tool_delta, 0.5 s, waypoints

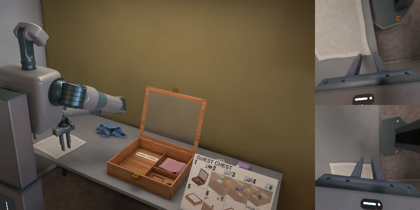R -531 974 1529, 3 100 5, -65 5 -76, 30. L -811 1011 1663, 4 100 5, -53 6 -84, 44. Base. Camera 1064, 2 39 92, 100 -6 0

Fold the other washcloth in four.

R436545536502500484500 L500500500 B500500500
